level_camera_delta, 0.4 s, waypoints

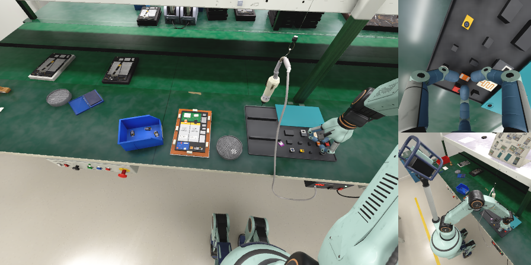R 512 615 330, 0 100 0, 9 0 100, 24, tips 0 -20 132, 18 10 131, -17 10 132. Base. Head 5 58. Camera 636, 0 85 53, 100 0 0

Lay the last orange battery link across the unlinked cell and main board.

R500507500500500500495t500501500i499499500m502499499 B500500500
